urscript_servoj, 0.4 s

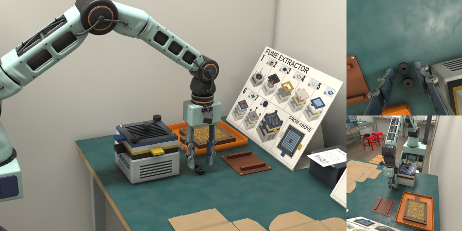R joints 9 49 11 78 -10 54 -87, 621 -30 48, -1 -1 -100, -100 -1 1, 46. Torso joints 325. Base. Camera -48 -1366 806, 37 85 -38, 92 -39 1
servoj([0.1636, 0.8587, 0.1855, 1.3678, -0.1814, 0.9366, -1.5170])
rq_move(170)
set_torso([0.325])
set_base([0.000, 0.000, 0.0000])

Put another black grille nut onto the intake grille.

servoj([0.1633, 0.8711, 0.1842, 1.3638, -0.1819, 0.9295, -1.5152])
